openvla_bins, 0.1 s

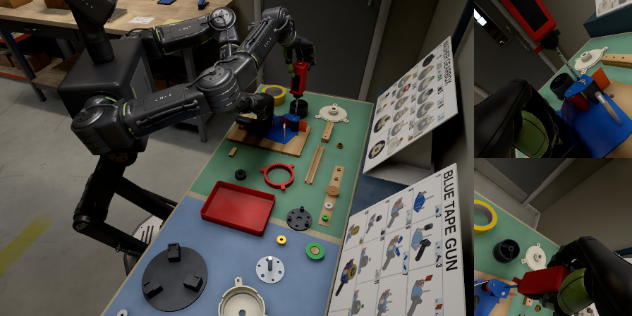R 202 -295 1041, 22 78 59, 61 -58 54, 36, tips 13 19 124, 21 69 125, 4 70 125, -12 71 122, -27 86 110. L 125 -156 1169, 32 48 82, -62 76 -20, 0, tips 21 -44 80, 17 -52 126, 6 -43 75, -10 -40 66, -22 -39 60. Base. Camera 799, -7 -71 -70

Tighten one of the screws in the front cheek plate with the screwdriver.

128 128 128 128 128 128 54 128 128 128 128 128 128 128 128 128 128 128 128 128 128 128 128 128 128 128 128 128 0 128 128 128 128 128 128 128 128 128 128 128 128 128 128 128 128 128 128
